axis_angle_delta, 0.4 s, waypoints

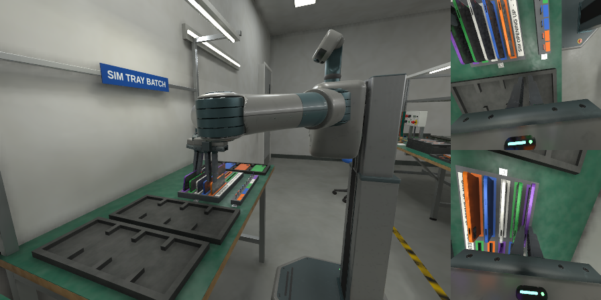R 666 121 891, 19 0 -98, 98 1 19, 8. L 493 298 928, 0 0 -100, -100 -1 0, 13. Base. Camera 152 996 1193, 37 -91 -19, -93 -37 -2

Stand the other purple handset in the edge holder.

right position: 0.1 0.0 -0.2; rotation: -0.02 1.00 0.00 7.1; gripper: 0.0
left position: 0.0 0.0 0.0; rotation: -0.44 0.89 0.16 0.2
base: 0.0 0.0 0.0
